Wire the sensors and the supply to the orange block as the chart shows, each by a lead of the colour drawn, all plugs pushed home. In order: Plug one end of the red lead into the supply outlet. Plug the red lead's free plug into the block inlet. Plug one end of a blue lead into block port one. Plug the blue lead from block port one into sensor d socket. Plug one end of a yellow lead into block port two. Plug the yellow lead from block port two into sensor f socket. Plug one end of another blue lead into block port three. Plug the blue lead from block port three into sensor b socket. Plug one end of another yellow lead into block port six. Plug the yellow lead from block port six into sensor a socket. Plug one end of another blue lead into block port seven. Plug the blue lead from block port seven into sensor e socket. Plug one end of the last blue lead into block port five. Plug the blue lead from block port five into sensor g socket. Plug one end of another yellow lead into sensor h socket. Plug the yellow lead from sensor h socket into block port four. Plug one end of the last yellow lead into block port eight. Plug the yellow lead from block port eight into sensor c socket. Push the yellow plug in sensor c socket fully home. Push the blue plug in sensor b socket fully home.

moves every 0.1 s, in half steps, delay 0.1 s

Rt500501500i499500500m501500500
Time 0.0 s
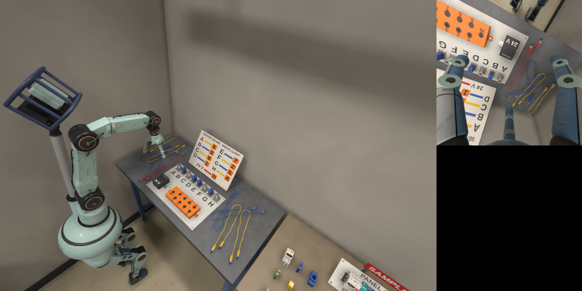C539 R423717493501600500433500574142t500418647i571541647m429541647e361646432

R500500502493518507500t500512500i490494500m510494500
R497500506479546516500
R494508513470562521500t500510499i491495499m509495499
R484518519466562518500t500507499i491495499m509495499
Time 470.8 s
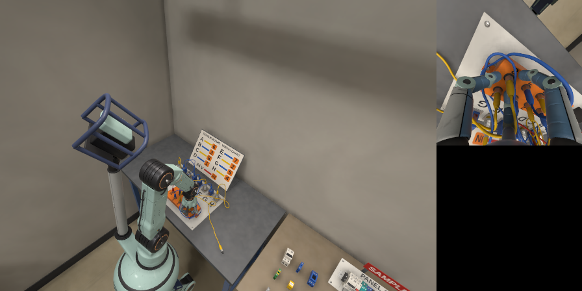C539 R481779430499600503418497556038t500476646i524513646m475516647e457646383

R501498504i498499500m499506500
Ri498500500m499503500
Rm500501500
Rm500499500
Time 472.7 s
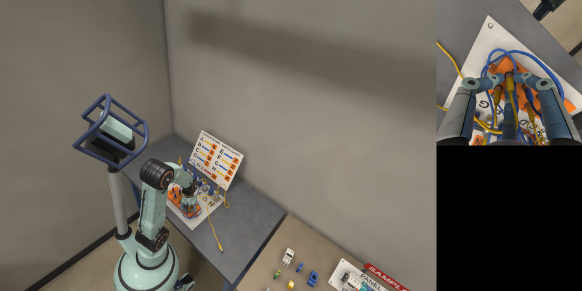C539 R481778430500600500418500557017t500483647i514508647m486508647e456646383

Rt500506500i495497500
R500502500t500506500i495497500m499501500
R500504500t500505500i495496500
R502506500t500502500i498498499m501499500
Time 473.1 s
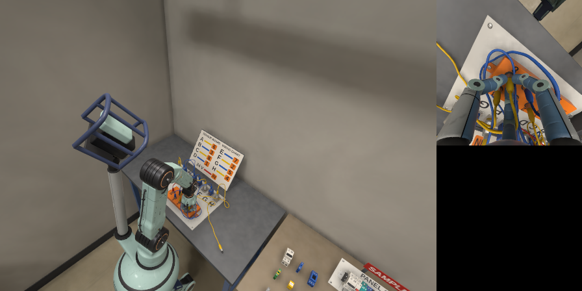C539 R480778430500600500418500557012t500489647i511507648m484509647e456646383

R502510500t500514492i481488487m518490490
R500512498t500526483i467480472m532482477
R500512500t500533475i460475458m539478464
R501512504t500531476
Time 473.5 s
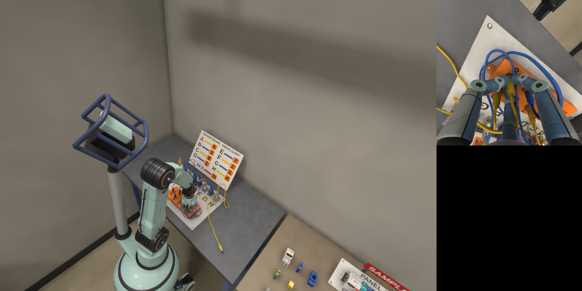C539 R480779430500600500418500557007t500492646i509507647m487507646e457646384

R501514504
R502514502i461476460
R502514502
hold
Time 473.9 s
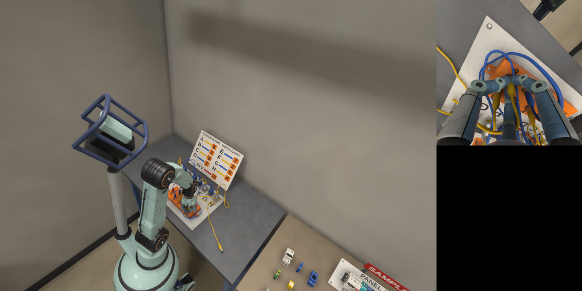C539 R480779430500600500417500556006t500493645i508507647m487507645e457646384

R501512504
R501510504
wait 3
R502506502t500527481i465477465m535480471
R502502502t500512491i480486483m521488486
R501500504t500493499i501498496m503499498
Rt500487501i510504499m495504501
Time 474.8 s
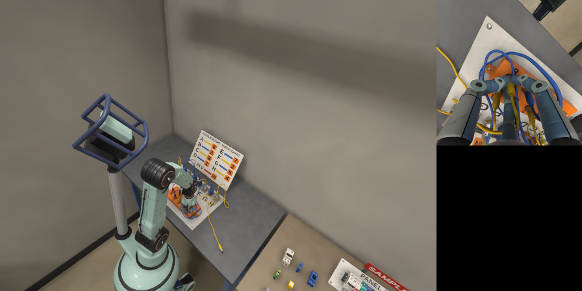C539 R480779430500600500418500557009t500490645i510507646m486506645e457646384

R502496500t500487502i510505500m494505501
R500492498t500490502i510505501m494506502
R500488500t500497501i506503501m495505501
R500484502m496504501
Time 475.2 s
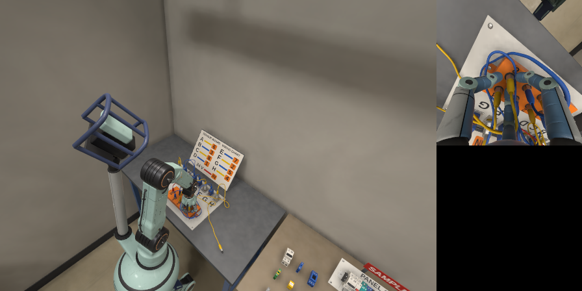C539 R481778430500600500418500557028t500477647i519511646m482510646e457646383

R500478502
R500472502t500501500
R500472502i500499501
R500476502
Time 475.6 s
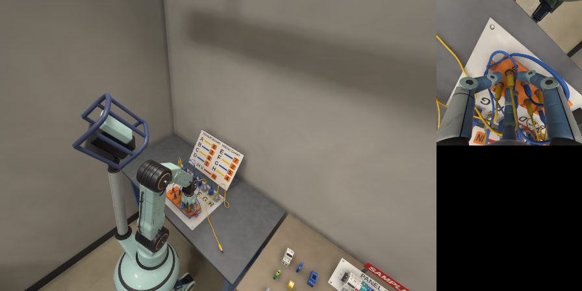C539 R481773430500600500418500557029t500478647i521512647m481511647e454645379

R500486502i499499501
Ri499499500m499502501
R500498500m500501500
Rm501500500
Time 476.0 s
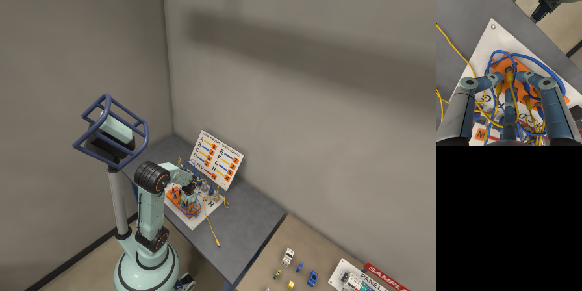C539 R481771430500600500418500557029t500478647i519511647m479513647e453645377

Ri500500499
Rm501499500
Rm501499500
hold
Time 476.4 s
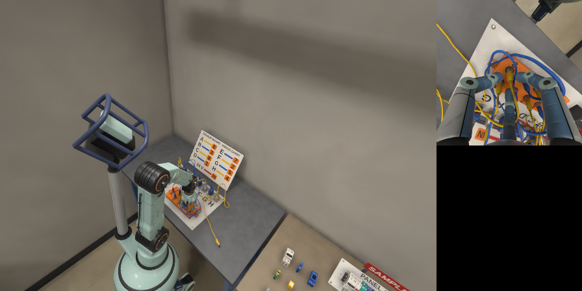C539 R481771430500600500418500557027t500478647i518510646m481511647e453645377

Rm501499500
R498504500
R498516500
R500526500
R500530500
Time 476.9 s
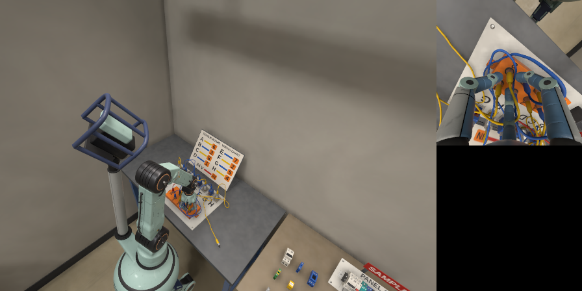C539 R480773430500600500418500557027t500478647i518511646m481511647e454645378

R500524500
R498512500
hold
R500500500
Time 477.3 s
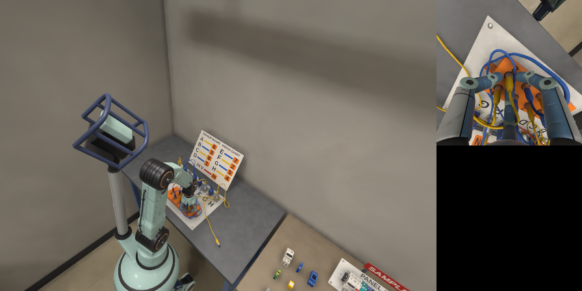C539 R480777430500600500418500557027t500478647i519511646m481511647e456646383

hold
Rm500500499
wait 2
R502500500t500506500i496498500m503498500
R502502498
R502502498t500506500
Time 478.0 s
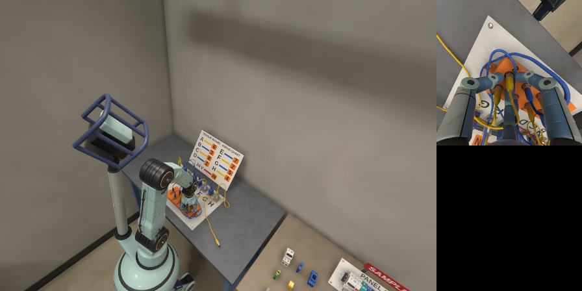C539 R481777430500600500417500556021t500483647i516510646m483509646e456646383

Rt500506499i496498500m504498500
R500502500t500506499i496498500
Rt500505500i496498500m504498500
Rt500504500i496498500m499501500
